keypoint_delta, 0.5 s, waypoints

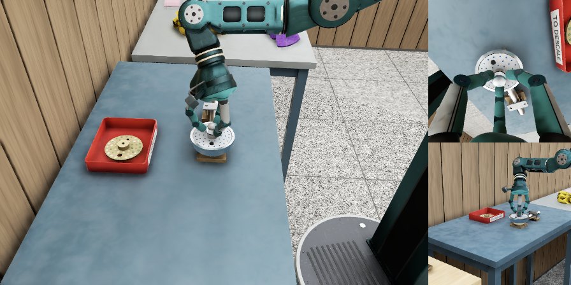R 6 520 667, 0 100 0, -53 0 85, 26, tips 0 -21 153, 19 11 153, -18 10 153. Base. Camera 606, 1 65 76, 100 -2 0

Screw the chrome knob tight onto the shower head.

R500501500483501514517501487t500511496i488493495m513493494 B500500500
